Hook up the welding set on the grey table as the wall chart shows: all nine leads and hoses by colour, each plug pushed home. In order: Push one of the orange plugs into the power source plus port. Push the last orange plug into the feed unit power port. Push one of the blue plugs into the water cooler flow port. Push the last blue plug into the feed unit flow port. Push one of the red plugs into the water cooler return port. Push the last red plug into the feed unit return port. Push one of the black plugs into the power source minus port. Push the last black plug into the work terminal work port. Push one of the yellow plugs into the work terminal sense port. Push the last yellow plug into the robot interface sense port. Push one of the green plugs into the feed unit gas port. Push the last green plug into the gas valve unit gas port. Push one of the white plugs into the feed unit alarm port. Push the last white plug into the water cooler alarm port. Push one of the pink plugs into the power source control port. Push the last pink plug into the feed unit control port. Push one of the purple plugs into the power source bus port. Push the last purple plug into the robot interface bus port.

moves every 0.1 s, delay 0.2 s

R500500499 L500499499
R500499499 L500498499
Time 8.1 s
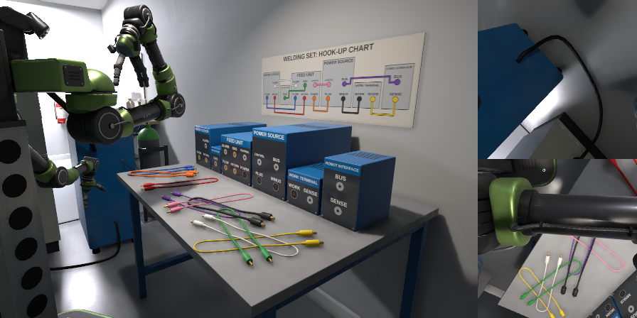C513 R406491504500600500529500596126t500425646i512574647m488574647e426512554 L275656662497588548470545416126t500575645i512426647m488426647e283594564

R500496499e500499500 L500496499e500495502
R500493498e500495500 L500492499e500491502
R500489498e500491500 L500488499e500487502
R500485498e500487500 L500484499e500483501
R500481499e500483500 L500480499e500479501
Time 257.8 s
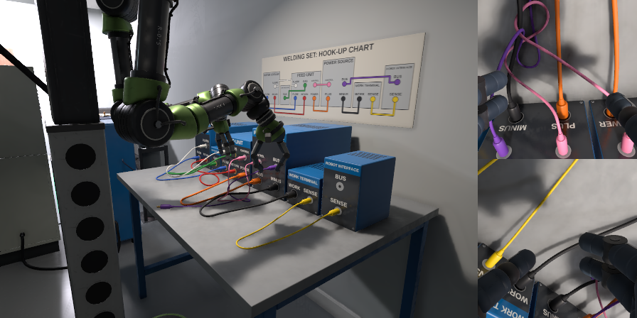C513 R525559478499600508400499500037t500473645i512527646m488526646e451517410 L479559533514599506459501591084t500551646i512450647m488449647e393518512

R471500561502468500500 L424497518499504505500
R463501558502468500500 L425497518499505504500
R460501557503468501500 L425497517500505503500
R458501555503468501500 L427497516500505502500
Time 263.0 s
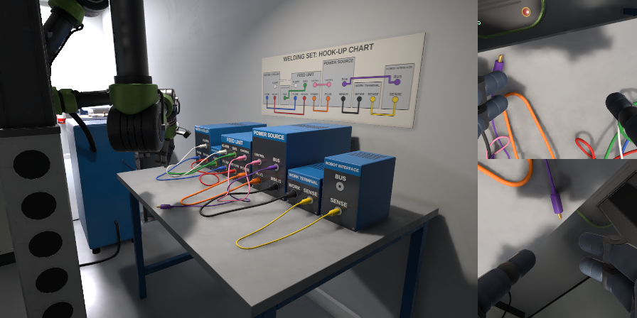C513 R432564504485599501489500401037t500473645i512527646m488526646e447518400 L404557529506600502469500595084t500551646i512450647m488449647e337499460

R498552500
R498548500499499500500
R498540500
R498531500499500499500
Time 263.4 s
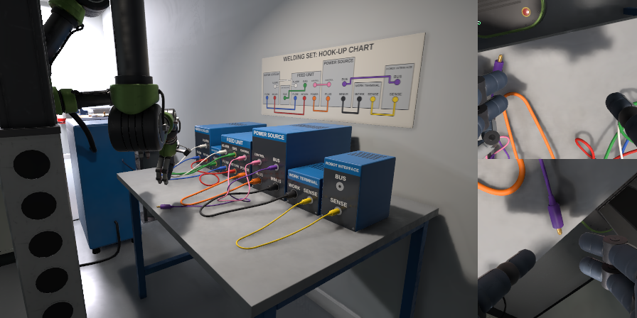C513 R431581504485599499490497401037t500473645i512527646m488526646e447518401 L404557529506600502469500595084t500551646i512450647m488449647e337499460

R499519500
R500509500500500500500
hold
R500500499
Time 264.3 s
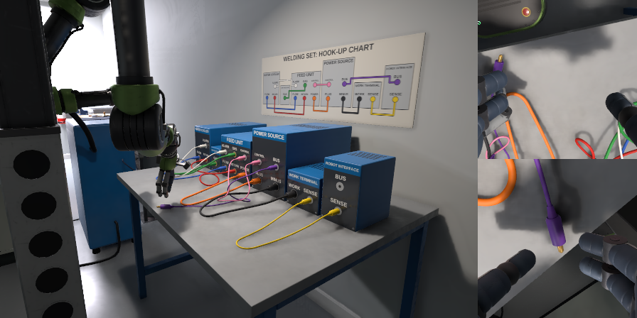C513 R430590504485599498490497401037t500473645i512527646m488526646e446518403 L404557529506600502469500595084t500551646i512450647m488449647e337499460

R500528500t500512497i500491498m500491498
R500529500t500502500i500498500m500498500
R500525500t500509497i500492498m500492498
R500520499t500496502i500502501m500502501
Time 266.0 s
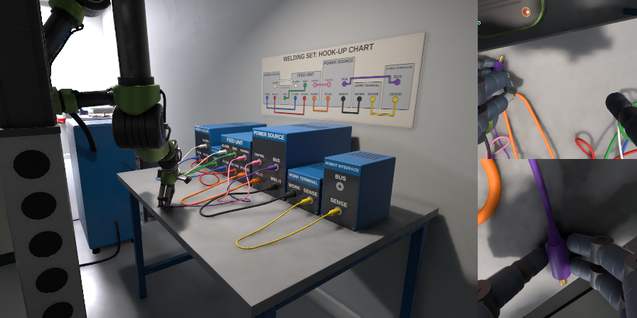C513 R430603504484599498490497401015t500484646i512516646m488516647e446518407 L404557529506600502469500595084t500551646i512450647m488449647e337499460

Rt500522490i500487495m500483494
Rt500529484i500481491m500478490
Rt500526486
Ri500480491
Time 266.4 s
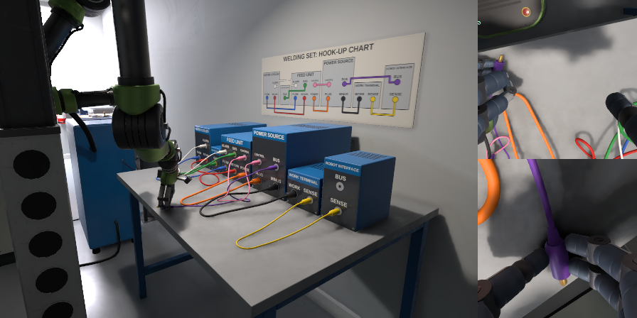C513 R430604504484599498490497401011t500486645i512515646m488515647e446518407 L404557529506600502469500595084t500551646i512450647m488449647e337499460

Rm500478490
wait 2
R499483498500502500500
R500465495500506500500
R505448490500512500500
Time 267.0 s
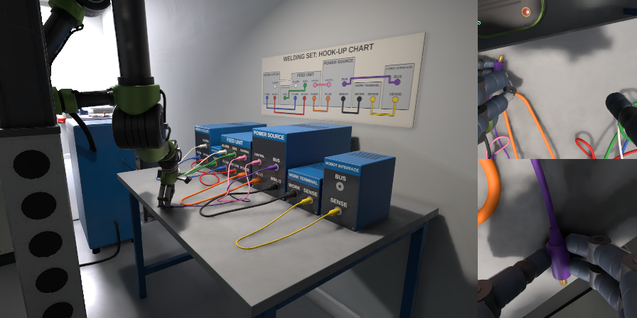C513 R430603504484599498490496401011t500487644i512515646m488515646e446518406 L404557529506600502469500595084t500551646i512450647m488449647e337499460

R514441485500518500500
R529443479500523500500
R543450475500527500500
R553460471500529500500
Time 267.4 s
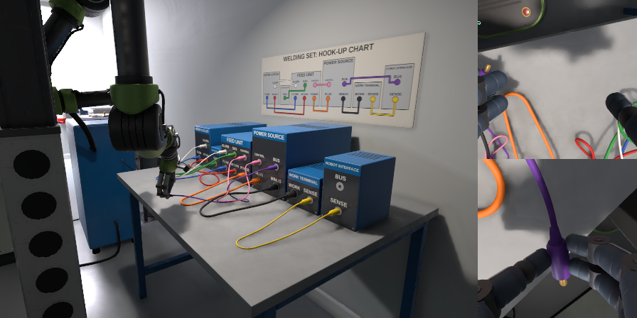C513 R433586501484599501475497403011t500487644i512515646m488515646e447518397 L404557529506600502469500595084t500551646i512450647m488449647e337499460

R558467470500531500500
R561473469500532499500t500524488i500479490
R562477468500533499500
R561483466499534499500
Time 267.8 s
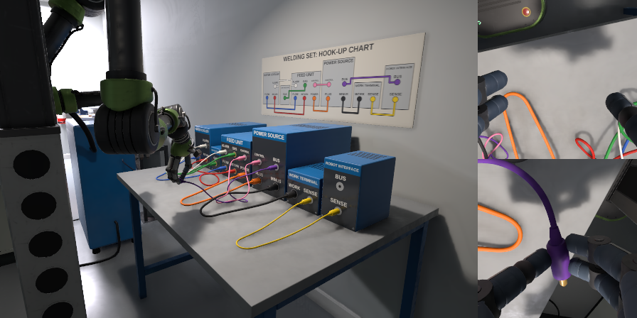C513 R451572491485599507443497418011t500487644i512515646m488515646e445517386 L404557529506600502469500595084t500551646i512450647m488449647e337499460

R561487465499535499500
R561491463499535498500
R561494463499536498500
R560496462499536498500
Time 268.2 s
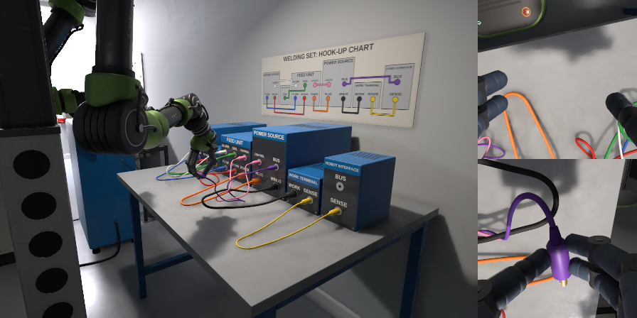C513 R473566480489599512415497447011t500487644i512515646m488515646e439515381 L404557529506600502469500595084t500551646i512450647m488449647e337499460

R560497462499536499500
R561496462499536499500
R562497463499536499500
R563498465498535498500
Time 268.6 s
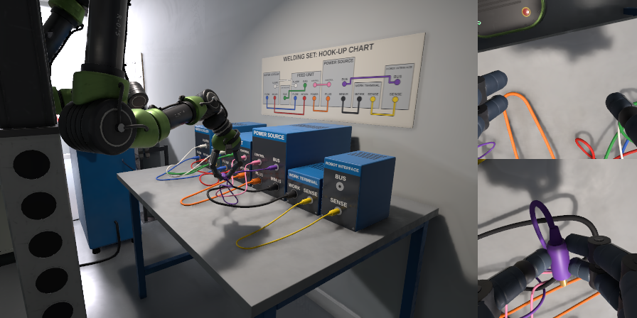C513 R493564468495599516401497487011t500487644i512515646m488515646e434515384 L404557529506600502469500595084t500551646i512450647m488449647e337499460

R565499470498535498500
R568502476498534499500
R570504482499533499500
R572506488499532499500
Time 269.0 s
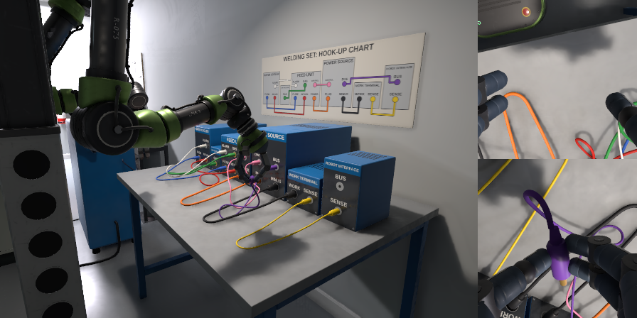C513 R516563456503599515404498529011t500487644i512515646m488515646e438517394 L404557529506600502469500595084t500551646i512450647m488449647e337499460

R574507492498531499500
R575508498498529499500t500523489m500477490
R573509505499526499500
R565510515499522499500
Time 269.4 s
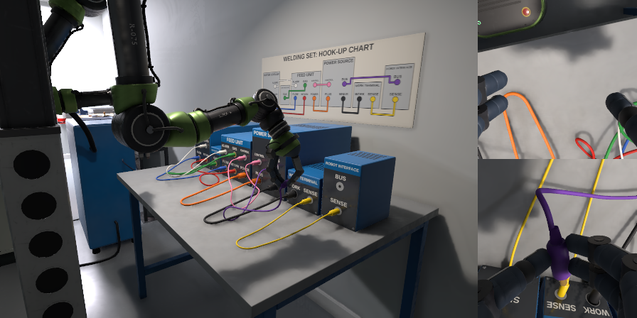C513 R541566452508599512422499562011t500487644i512515646m488515646e455518409 L404557529506600502469500595084t500551646i512450647m488449647e337499460

R555511522499517499500
R543511523499510499500
R531510520
R517506512
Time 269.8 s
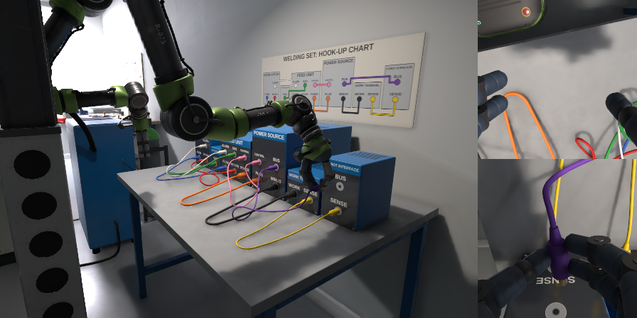C513 R563570458511599509440499580011t500487645i512514646m488515646e476512422 L405557529506600502469500595084t500551646i512450647m488449647e337499460

R507502506
hold
hold
hold
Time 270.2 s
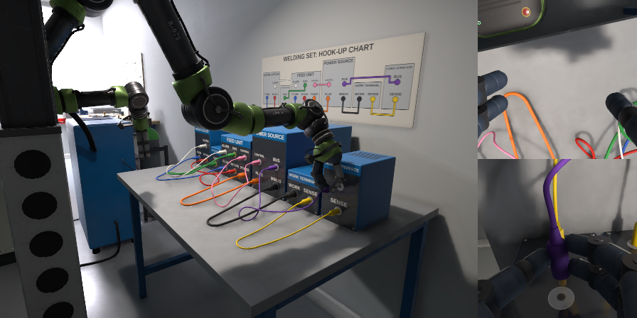C513 R570572462512599508442500581011t500487645i512514646m488515646e481509425 L405557529506600502469500595084t500551646i512450647m488449647e337499460

hold
hold
hold
R498499499
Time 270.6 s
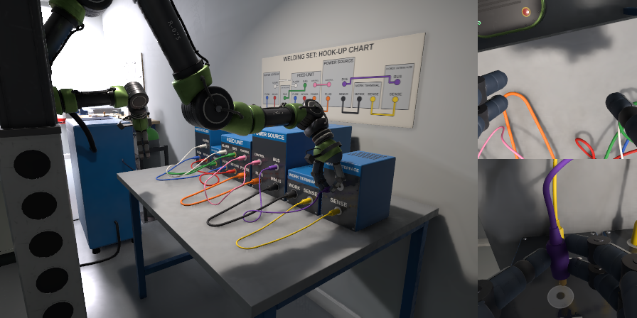C513 R570572462512599508442500581011t500487645i512514646m488515646e481509425 L405557529506600502469500595084t500551646i512450647m488449647e337499460

hold
Ri500479489
hold
hold
hold
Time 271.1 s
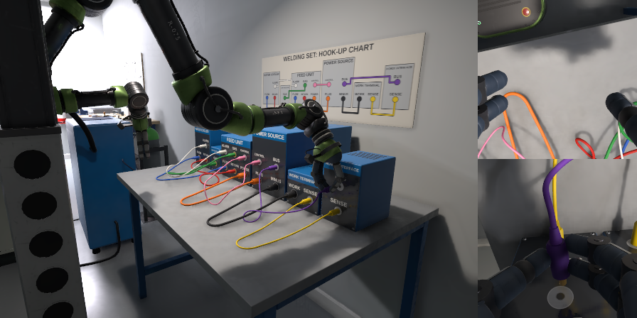C513 R569572462512599508442500581011t500487645i512514646m488515646e480509425 L405557529506600502469500595084t500551646i512450647m488449647e337499460

hold
hold
R503499501501502500500
R506498502501504500500
R509498504501505500500
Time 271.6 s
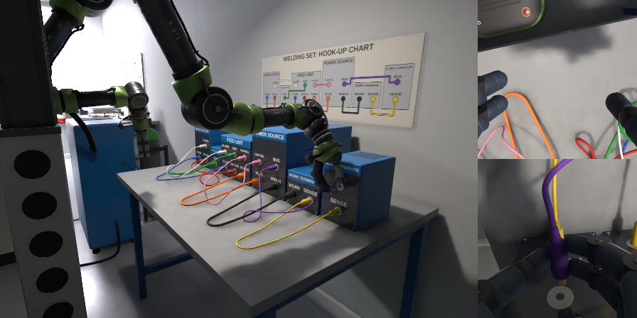C513 R569572462512599508442500581011t500486645i512514646m488515646e481509425 L405557529506600502469500595084t500551646i512450647m488449647e337499460

R509498505500504500500
R509498506
R509498506500501499500
R510497506
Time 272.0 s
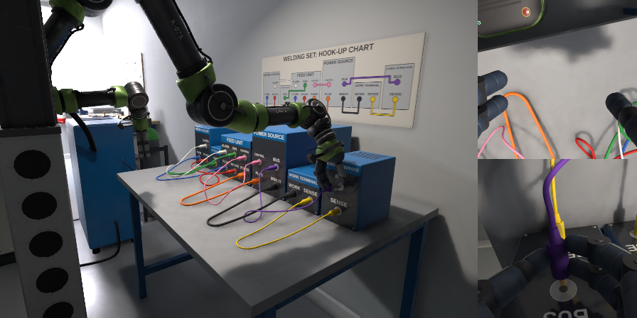C513 R573572464512599508446499584011t500486645i512514646m488515646e485506428 L405557529506600502469500595084t500551646i512450647m488449647e337499460

R509498506
R511497507
R510498507
R510497507
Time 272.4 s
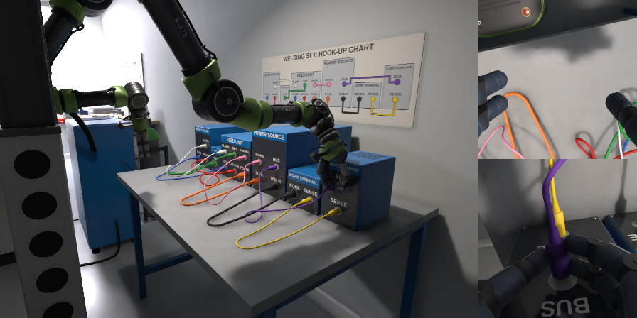C513 R575572466512599508447500585011t500486645i512514646m488515646e488504430 L404557529506600502469500595084t500551646i512450647m488449647e337499460

R509497506
R507498504
R507498504t500526486i500481492m500479491
hold
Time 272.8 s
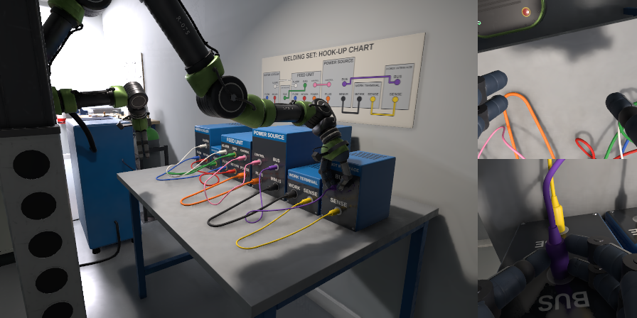C513 R577572467512599508447500585011t500486645i512514646m488515646e490503431 L404557528506600502469500595084t500551646i512450647m488449647e337499460

hold
R503498502
R499498499
R498498498
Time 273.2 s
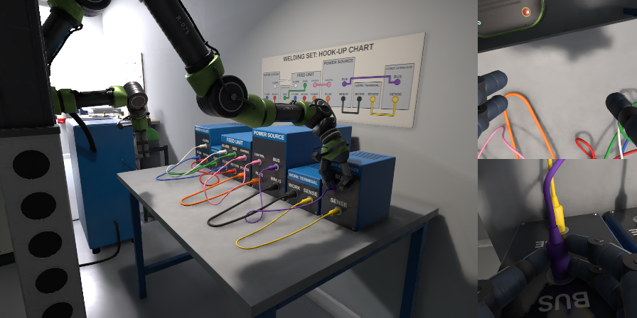C513 R577572466512599508447500585011t500487645i512514646m488515646e489503431 L404557528506600502469500595084t500551646i512450647m488449647e337499460

R497498498
R497498498
hold
hold
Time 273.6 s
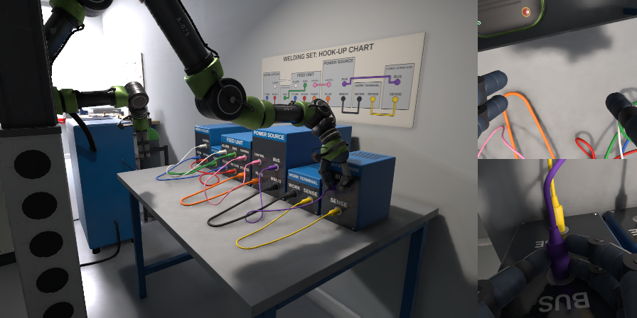C513 R576572466513599509446500584011t500487645i512514646m488515647e488504430 L405557529505600502469500595084t500551646i512450647m488449647e337499460

hold
hold
R499499499
hold
hold
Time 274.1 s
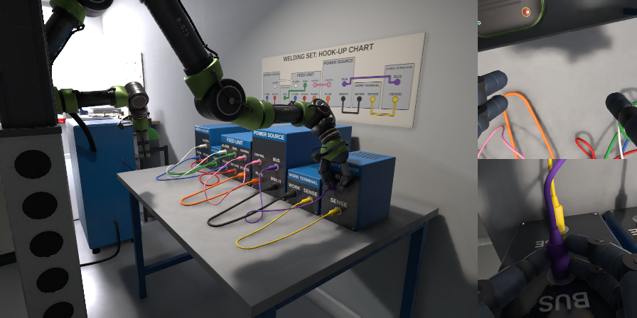C513 R576572466513599509447500585011t500487645i512515646m488515647e488504430 L405557529506600502469500595084t500551646i512450647m488449647e337499459

hold
Rt500516493i500488495m500487495
R497499498t500503499i500498499m500498499
R497499497t500499500i500501500m500501500
Rt500498500i500502500m500502500
R497499498t500497500i500503500m500503500
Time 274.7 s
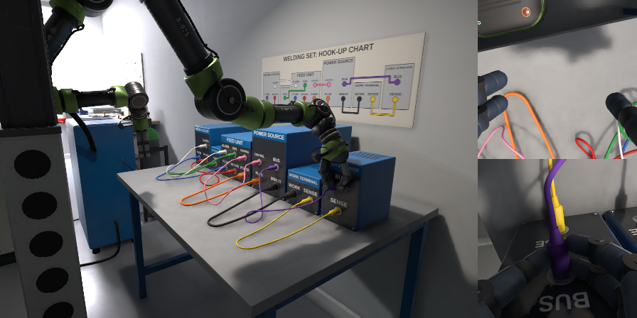C513 R576572466513599509447500585013t500486645i512516646m488516647e487504430 L405557529506600502469500595084t500551646i512450647m488449647e337499460

Rt500493500i500506500m500505500
Rt500485500i500514500m500513499
Rt500478500i500521500m500520499
Rt500474500i500525500m500525500
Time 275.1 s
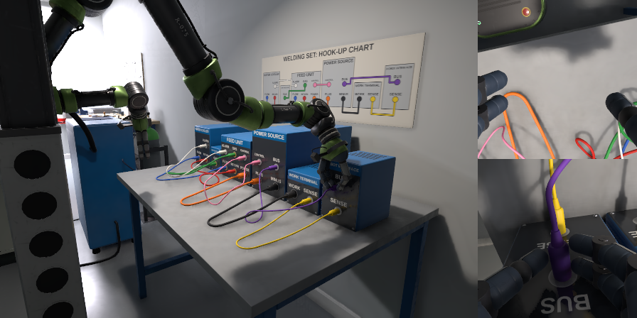C513 R576572466513599508447500585023t500480645i512521646m488521647e487505429 L405557529506600502469500595084t500551646i512450647m488449647e337499460

Rt500478500i500521500m500521500
hold
hold
hold
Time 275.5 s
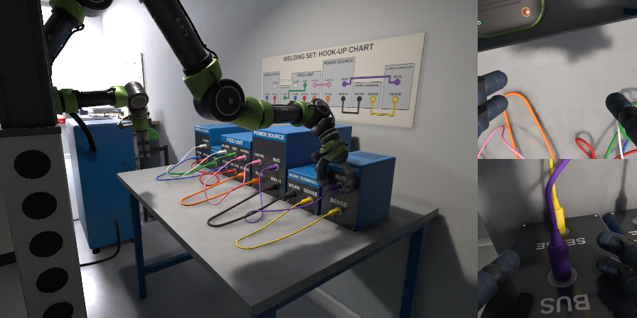C513 R576572466513599508447500585077t500452645i512547647m488547647e487505429 L405557529506600502469500595084t500551646i512450647m488449647e337499460

hold
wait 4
R496495497
R488485491
R476476484
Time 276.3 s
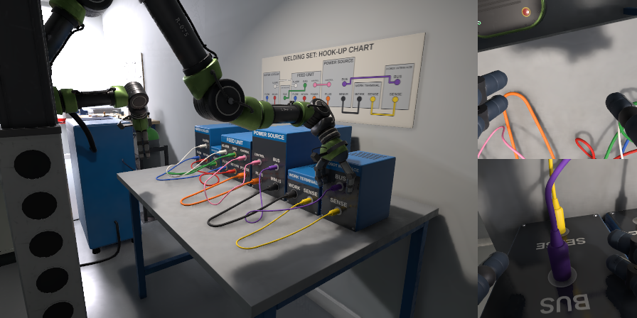C513 R576572466513599508447500585084t500449645i512550647m488550647e487505429 L405557529506600502469500595084t500551646i512450647m488449647e337499460

R464471476500499501500
R453473470500497501500
R445480465499495502500
R441488463499494502500
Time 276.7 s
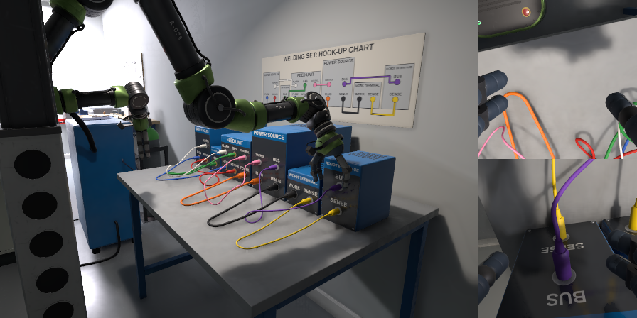C513 R567564460513599509446500584084t500449645i512550647m488550647e476511422 L405557529506600502469500595084t500551646i512450647m488449647e337499460

R439494462499493502500
R439496463499492502500
R438497462498492502500
R439497462498492502500
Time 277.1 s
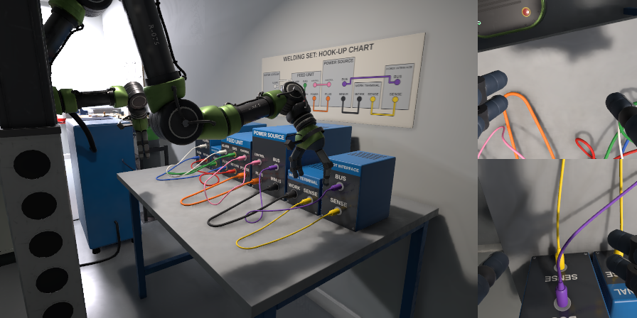C513 R547560447511599509440499580084t500449645i512550647m488550647e456517409 L405557529506600502469500595084t500551646i512450647m488449647e337499460

R439498462498492502500
R439498463498491502500
R439498463498491502500
R439498463498492502500
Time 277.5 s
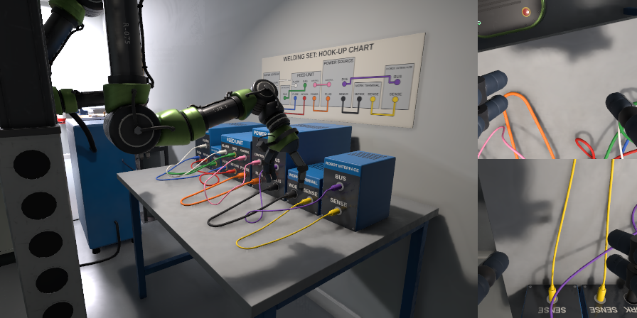C513 R526559434508599508432500574084t500449645i512550647m488550647e435517396 L405557529506600502469500595084t500551646i512450647m488449647e337499460

R440497463498493502500
R443497465499493502500
R448498468499494502500
R454499472499495501500
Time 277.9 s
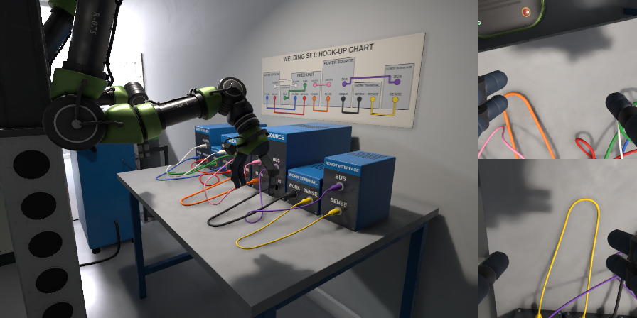C513 R505558421505600506425500567084t500449645i512550647m488550647e414510382 L404557529506600502469500595084t500551646i512450647m488449647e337499460

R463499478
R473499484
R485499491500499501500
hold
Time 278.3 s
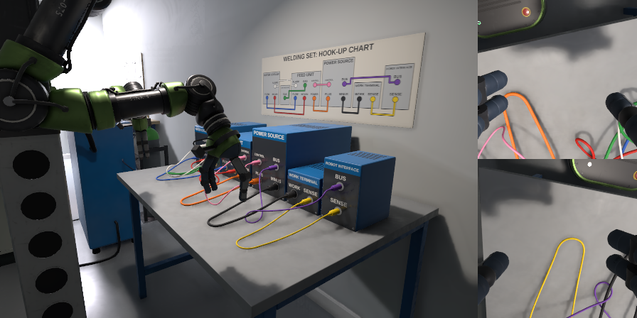C513 R489557411504600505422500562084t500449645i512550647m488550647e399500374 L404557528506600502469500595084t500551646i512450647m488449647e337499460

hold
hold
hold
hold
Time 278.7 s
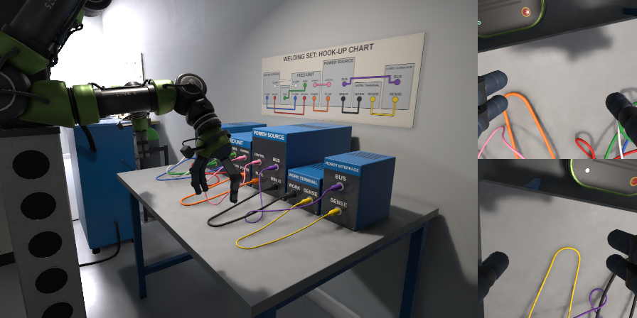C513 R487557410503600506421499562084t500449645i512550647m488550647e397499373 L404557528506600502469500595084t500551646i512450647m488449647e337499460

hold
R501501500
R502501501
hold
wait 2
